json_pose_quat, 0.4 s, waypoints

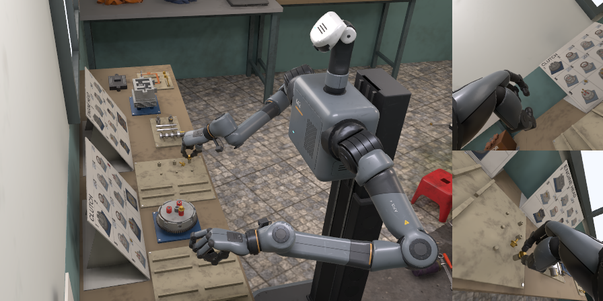R 417 -390 41, 6 -33 -94, 95 -28 16, 0, tips 16 37 123, 25 58 124, 6 44 66, -13 41 58. L 529 306 198, 64 -12 -75, -74 14 -66, 13, tips 17 -26 108, 26 -67 110, 6 -44 75, -13 -40 67. Base. Camera 731 1221 1154, -23 -80 -55, -97 25 4
{"right": {"position": [0.417, -0.390, 0.041], "rotation": [0.154, 0.797, 0.579, -0.071], "gripper": 0.000, "thumb": [0.016, 0.037, 0.123], "index": [0.025, 0.058, 0.124], "middle": [0.006, 0.044, 0.066], "ring": [-0.013, 0.041, 0.058]}, "left": {"position": [0.529, 0.306, 0.198], "rotation": [0.223, -0.598, 0.721, -0.270], "gripper": 0.013, "thumb": [0.017, -0.026, 0.108], "index": [0.026, -0.067, 0.110], "middle": [0.006, -0.044, 0.075], "ring": [-0.013, -0.040, 0.067]}, "base": [0.000, 0.000, 0.000]}

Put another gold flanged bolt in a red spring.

{"right": {"position": [0.423, -0.374, 0.077], "rotation": [0.155, 0.793, 0.585, -0.071], "thumb": [0.018, 0.046, 0.120], "index": [0.024, 0.048, 0.120], "middle": [0.006, 0.044, 0.064], "ring": [-0.013, 0.041, 0.057]}, "left": {"position": [0.528, 0.307, 0.198], "rotation": [0.218, -0.598, 0.724, -0.268], "gripper": 0.012, "index": [0.026, -0.067, 0.109], "ring": [-0.013, -0.040, 0.066]}, "base": [0.000, 0.000, -0.001]}
